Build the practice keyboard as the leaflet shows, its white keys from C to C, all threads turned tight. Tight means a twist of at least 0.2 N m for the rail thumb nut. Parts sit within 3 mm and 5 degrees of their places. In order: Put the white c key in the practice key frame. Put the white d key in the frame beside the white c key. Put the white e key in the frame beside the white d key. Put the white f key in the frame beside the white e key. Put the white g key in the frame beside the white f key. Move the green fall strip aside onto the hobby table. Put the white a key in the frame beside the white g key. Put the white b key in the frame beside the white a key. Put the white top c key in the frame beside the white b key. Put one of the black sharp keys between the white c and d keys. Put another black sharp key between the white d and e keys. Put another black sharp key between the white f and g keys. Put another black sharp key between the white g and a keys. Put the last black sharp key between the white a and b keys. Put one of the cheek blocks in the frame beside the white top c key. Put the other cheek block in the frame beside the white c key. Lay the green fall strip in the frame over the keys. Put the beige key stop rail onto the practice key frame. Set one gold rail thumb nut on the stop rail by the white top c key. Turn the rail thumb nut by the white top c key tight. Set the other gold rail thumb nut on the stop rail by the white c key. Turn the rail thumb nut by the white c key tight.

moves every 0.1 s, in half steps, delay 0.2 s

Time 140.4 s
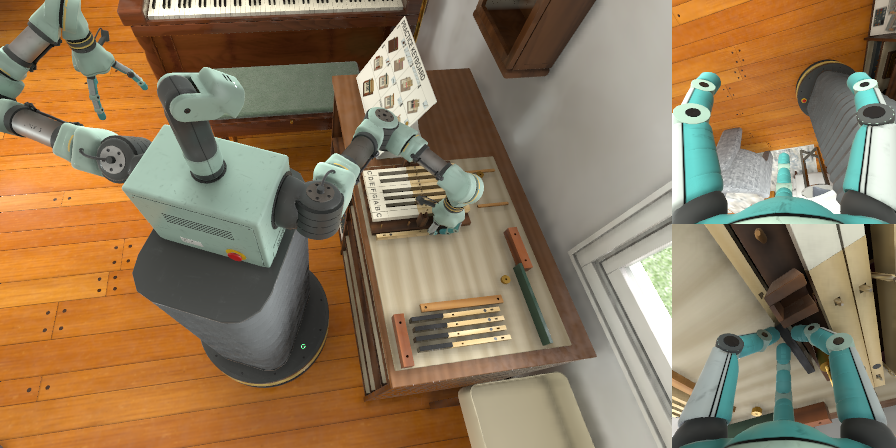C562 R594760388500600500579500561014t500486646i516509646m488506645e539695430 L354696455500600500591500542142t500582647i571459647m429459647e309667410

R503500492t500503499
R503500488
R504500479
R505500474
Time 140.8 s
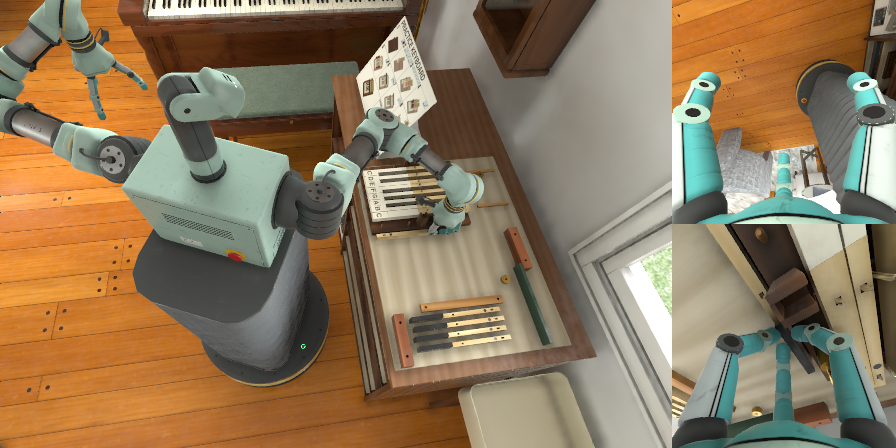C562 R594761388500600500579500561013t500487646i516509646m489505645e539695430 L354696455500600500591500542142t500582647i571459647m429459647e309667410

R505500470
R504500469
R504498469i495496498m503501499
R504498469e521494490
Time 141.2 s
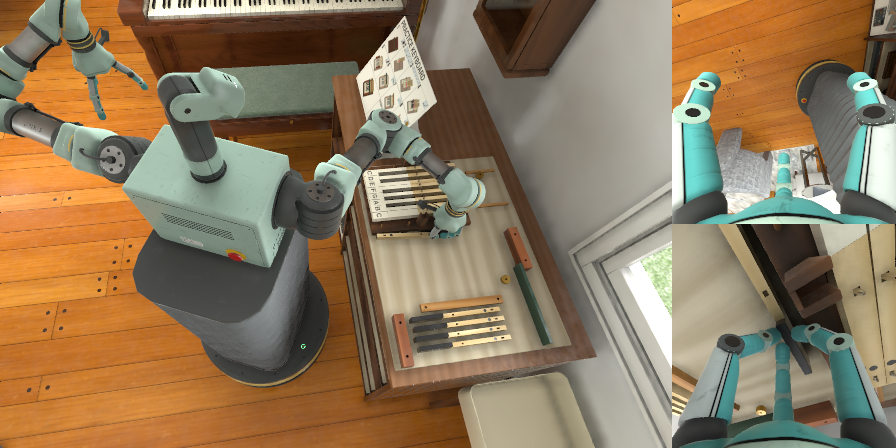C562 R595761384500600500579500561013t500488645i515510646m489505645e542695428 L354696455500600500591500542142t500582647i571459647m429459647e309667410

R504498476
hold
Rm504502499
hold
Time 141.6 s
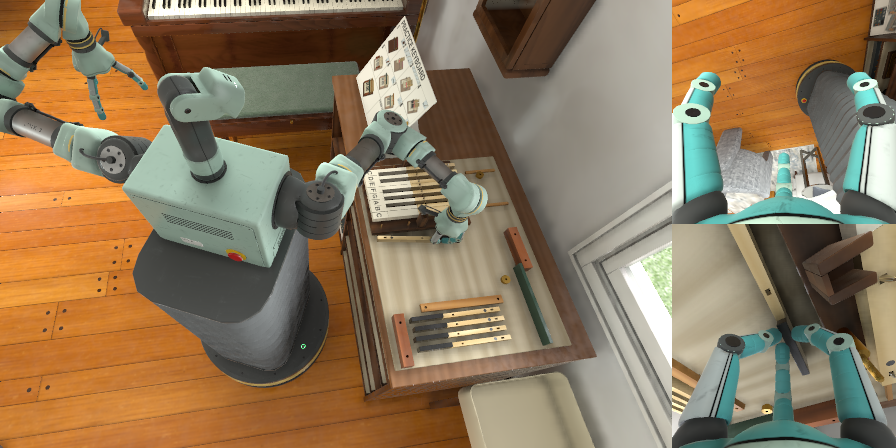C562 R595761380500600500579500561012t500488645i515510646m489504645e544694427 L354696455500600500591500542142t500582647i571459647m429459647e309667410

hold
Rt500501500i497497499m503502500
Rt500501500i499499500m501501500
Rt500499500i501500500m499500500
R501500498t500497500i502501500m498501500
Rt500496500i503501500m497502500
Rt500495500i504502500m496503500
Rt500493501m495504501
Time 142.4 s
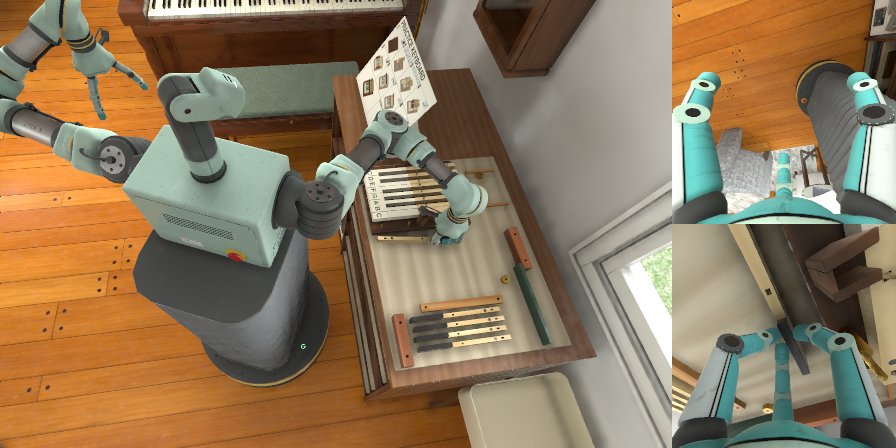C562 R595761380500600500579500561016t500486645i517511647m487505645e544694427 L354696455500600500591500542142t500582647i571459647m429459647e309667410

Ri501500500m496504501
Rt500496501m497504501
Rm498503501
R501494498
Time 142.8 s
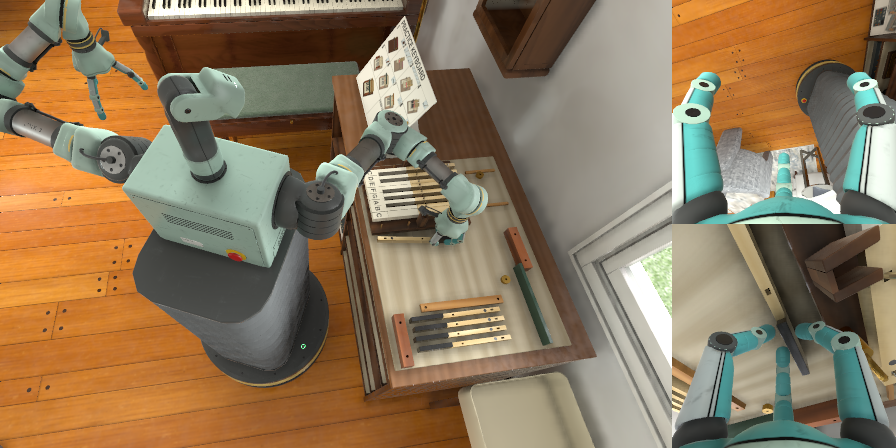C562 R595761380500600500579500561027t500479646i520512647m483509646e544694427 L354696455500600500591500542142t500582647i571459647m429459647e309667410

R501474498t500499500
R501450498
R499430497
R499426497
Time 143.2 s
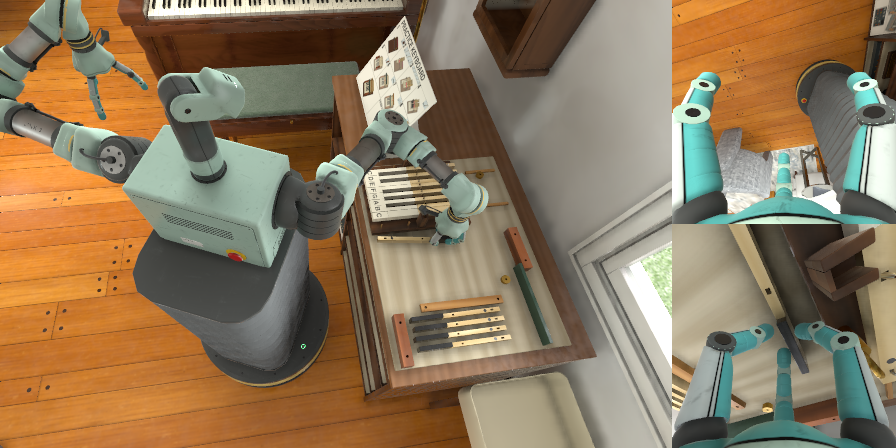C562 R595759380500600500579500561029t500478647i520512647m481511646e544694427 L354696455500600500591500542142t500582647i571459647m429459647e309667410

R499444497
R499466497
hold
R501494498
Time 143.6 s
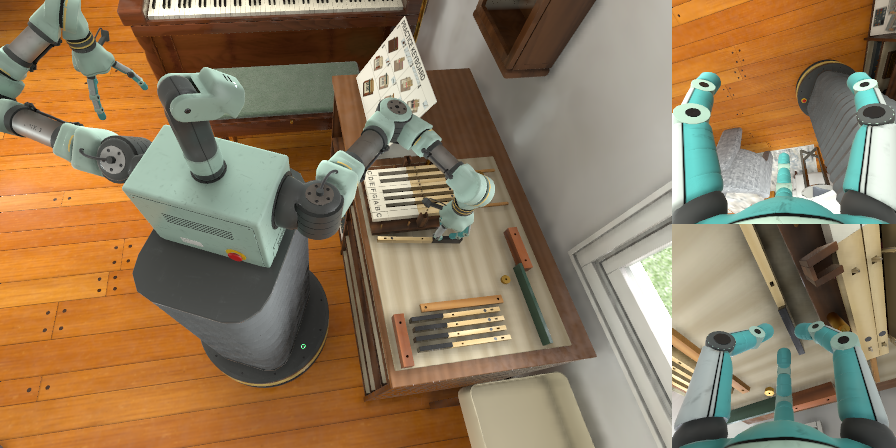C562 R595749380501600500579499561029t500478647i520512647m481511646e546685428 L354696455500600500591500542142t500582647i571459647m429459647e309667410

hold
hold
R496464499500494500500t500502499i497498499m502499499
R488434500500488500500t500506498i493496497m507496497
R473428501500466500500t500502499i498499499m502499499
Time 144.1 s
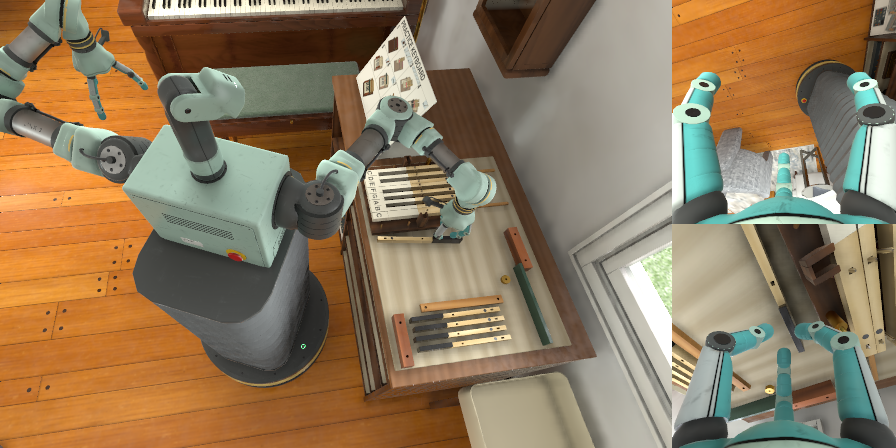C562 R595748380500600500579500561029t500478647i520512647m481511646e546683428 L354696455500600500591500542142t500582647i571459647m429459647e309667410

R457450500500446500500t500503499i496498498m504497498e474428519
R444478502499430502500t500497502i503502502m496502502
R437500504499422502500
R433524504499420502500
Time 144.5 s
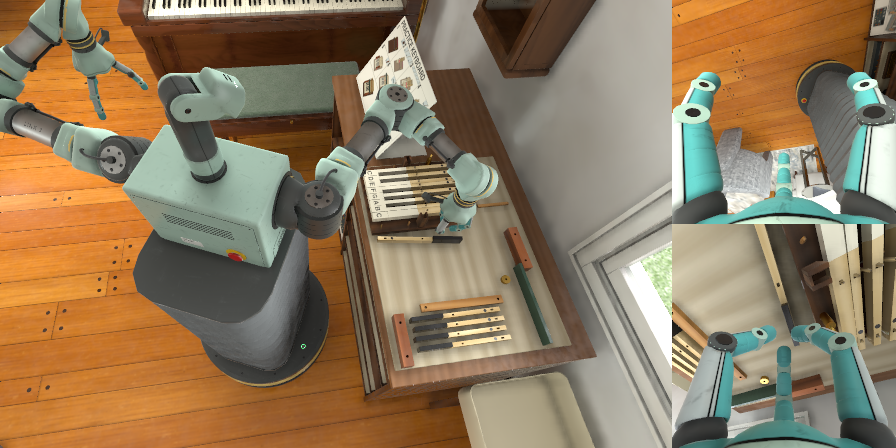C562 R591739380501600500567499575019t500482645i515509645m485508644e543671431 L354696455500600500591500542142t500582647i571459647m429459647e309667410

R432544506499420502500t500499500
R436552503499424502500
R446550503500432500500
R461540501502446501500
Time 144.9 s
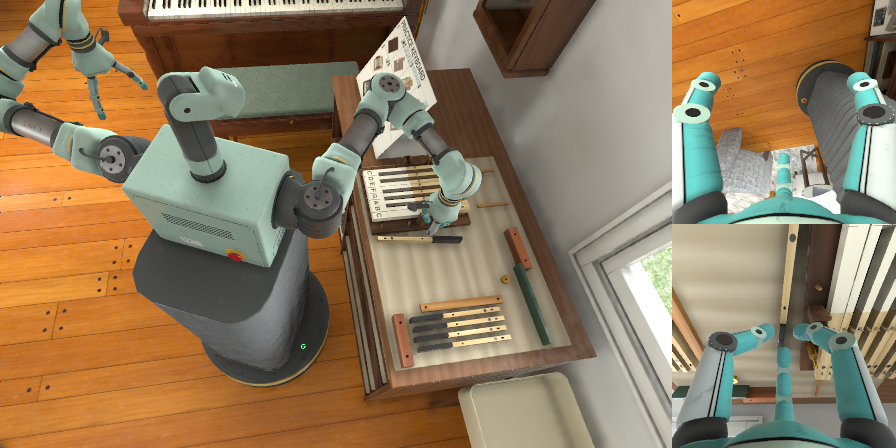C562 R582742381500600500535500594027t500479647i518511647m482510646e538670433 L354696455500600500591500542142t500582647i571459647m429459647e309667410

R474528500500462500500
R485516497
R494506498500490500500
R498502499
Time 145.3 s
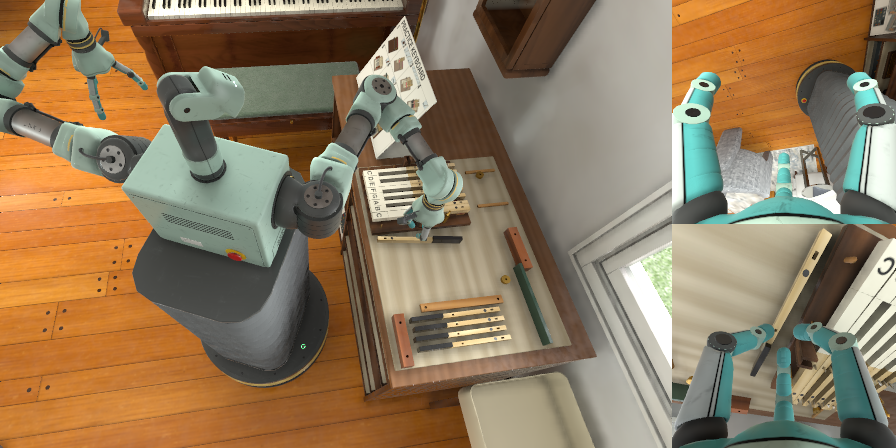C562 R575749382500600500503500600027t500479647i518511647m481510646e533674435 L354696455500600500591500542142t500582647i571459647m429459647e309667410

hold
hold
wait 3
R501532498
R501562498e494556498
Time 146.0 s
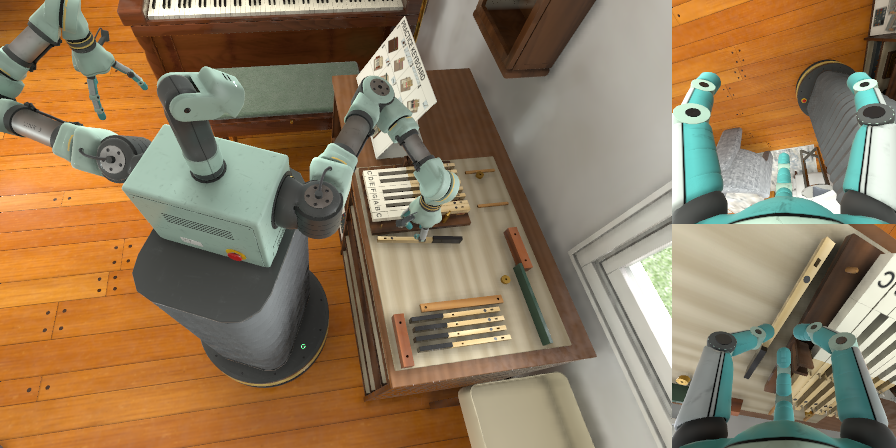C562 R574750382500600500499500600027t500479647i518511647m481510646e532675436 L354696455500600500591500542142t500582647i571459647m429459647e309667410

R501578498
R501570498
R501554498
R501540498
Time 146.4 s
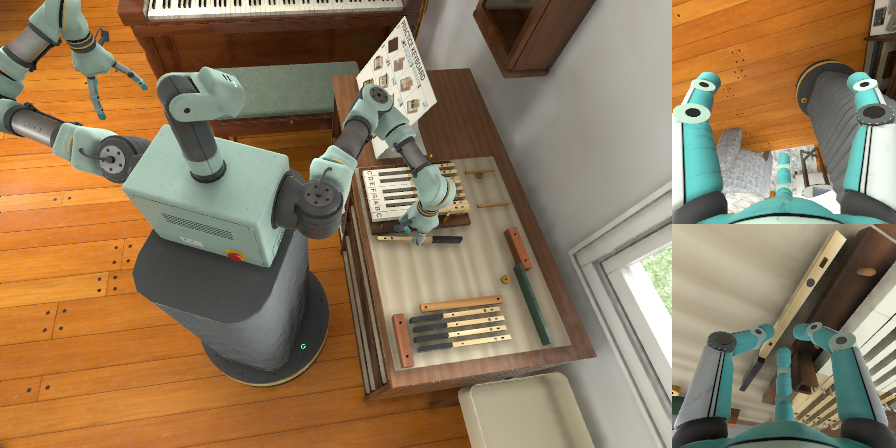C562 R574758382500600500499500600027t500479647i518511647m481510646e532681435 L354696455500600500591500542142t500582647i571459647m429459647e309667410

R501524498
hold
hold
R501502498
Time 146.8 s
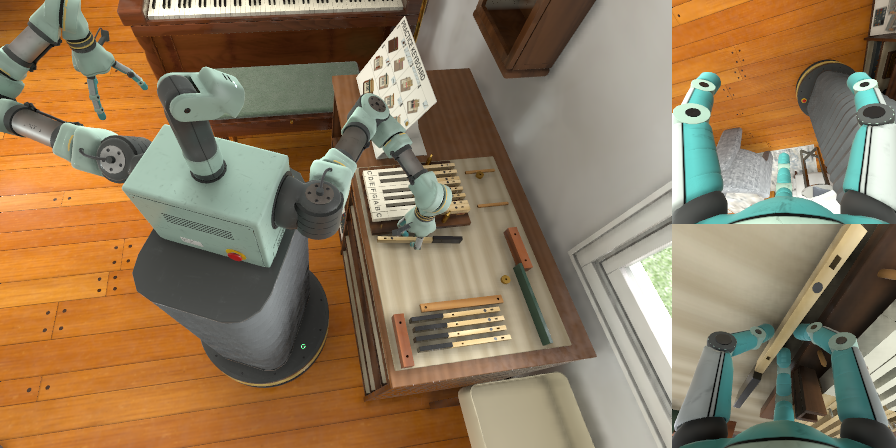C562 R574764382500600500499500600027t500479647i518511647m481510646e531688435 L354696455500600500591500542142t500582647i571459647m429459647e309667410

Rt500508500i493496500m507496500
Rt500503499i497498499m503498499
Rt500511495i486492493m514492493
Rt500520489i476486483m524486483
Rt500526484i471483477m528483478
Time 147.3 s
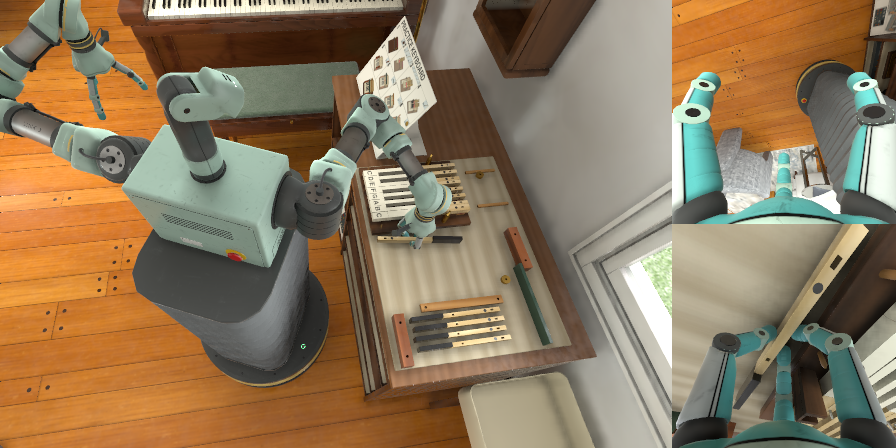C562 R574765382500600500499500600019t500482647i515508647m485509647e531689434 L354696455500600500591500542142t500582647i571459647m429459647e309667410

Rt500526484i481484483m519485484
R501494496t500525485i479484482m521484482
R499486497
R501466498
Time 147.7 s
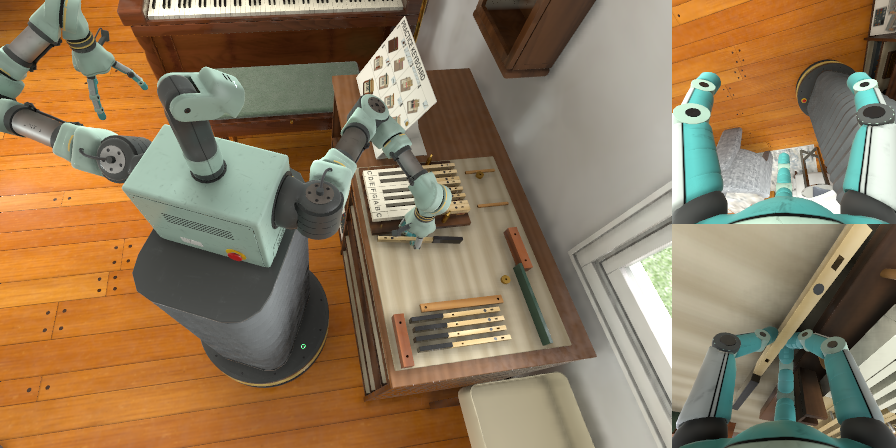C562 R574765383500600500499500600006t500484645i505507642m494507642e531689434 L354696455500600500591500542142t500582647i571459647m429459647e309667410

R501434498
R501408498i479484481
R502388497
R502382497e502382504
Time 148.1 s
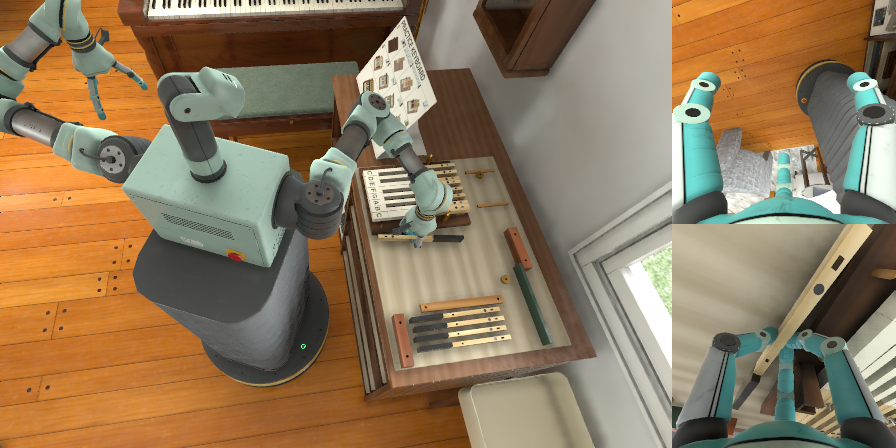C562 R574759383500600500499500600006t500484645i505507642m494507642e532682435 L354696455500600500591500542142t500582647i571459647m429459647e309667410

R501380496
R501398496
R501432496
hold
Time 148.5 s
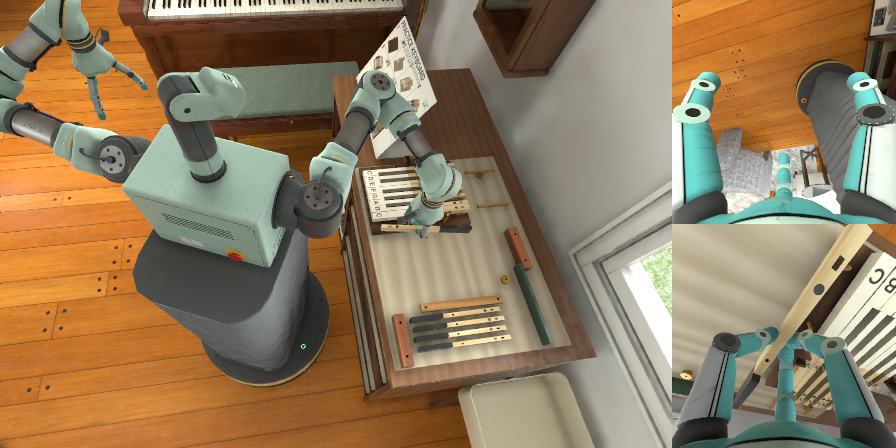C562 R574744383501600500499500600006t500484645i505507642m494507642e532668436 L354696455500600500591500542142t500582647i571459647m429459647e309667410

R501488498
hold
hold
hold
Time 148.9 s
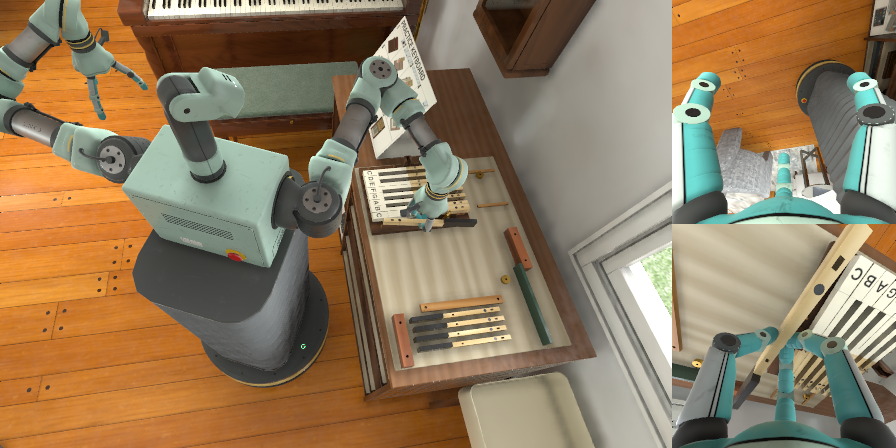C562 R574735382500600500499500600006t500484645i505507642m494507642e532660435 L354696455500600500591500542142t500582647i571459647m429459647e309667410

R506498516500472500500
R509498534500442500500
R513498549500416500500
R513498554500406500500
R514498552500402500500
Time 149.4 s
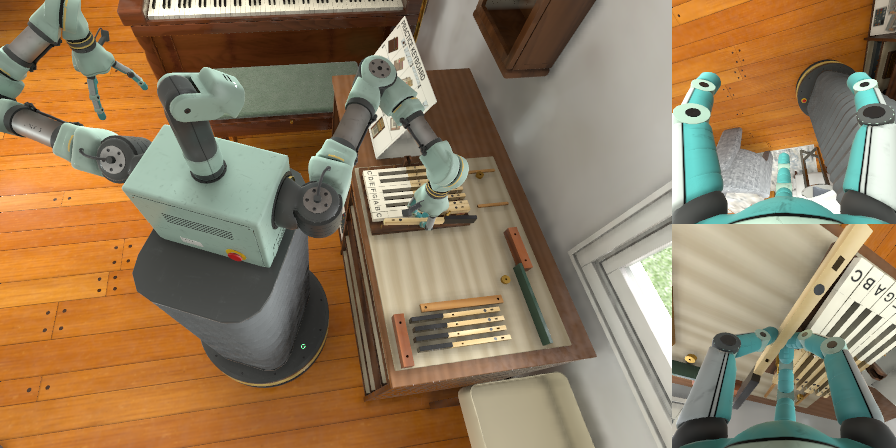C562 R575735385500600500483500599006t500484645i505507642m494507642e529659436 L354696455500600500591500542142t500582647i571459647m429459647e309667410

R515498550500402500500e477474502
R516498556501402498500e475472502
R517498561501402498500e475474502
R517498566501402498500e475476502
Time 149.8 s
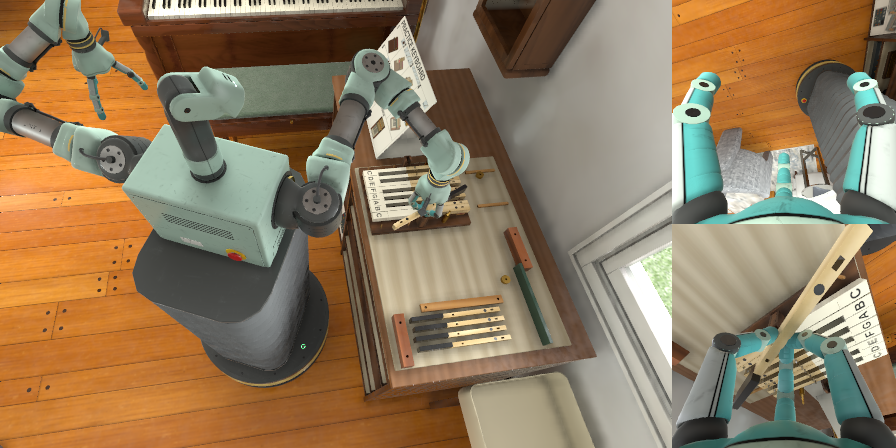C562 R577735394500600500436500577006t500485645i505507642m494507642e526655436 L354696455500600500591500542142t500582647i571459647m429459647e309667410

R517498566501402498500e477478502
R516498563501402498500e484478499
R515498560501404498500e487478498
R515498560501404498500e493478496
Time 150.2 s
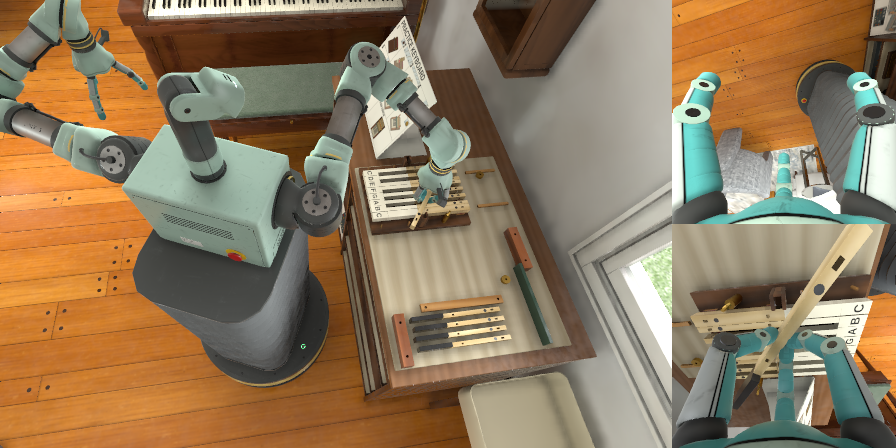C562 R579735403501600500408501540006t500485645i505507642m494507642e523652437 L354696455500600500591500542142t500582647i571459647m429459647e309667410

R517498559501402498500e499478494
R517498559501402498500e502478494
R515500558501402498500
R515500558503402499500
